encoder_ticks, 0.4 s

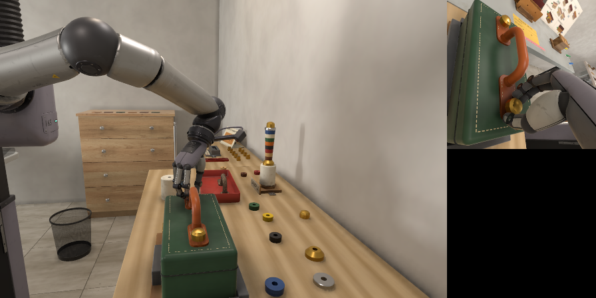R joints 109 30 51 83 108 101 -7, 481 -199 940, 0 1 -100, -65 -76 -1, 24, tips 12 21 105, 20 58 105, 5 58 105, -8 34 56. Torso joints 793. Base. Camera 451 -782 1168, 17 96 -21, 99 -17 2
3289,2387,2632,2987,3275,3201,1971,24,12,21,105,20,58,105,5,58,105,-8,34,56,793,0,0,2048

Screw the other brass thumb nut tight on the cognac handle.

3338,2414,2607,3133,3123,3136,1792,24,12,21,105,20,58,105,5,58,105,-8,34,55,793,0,0,2048
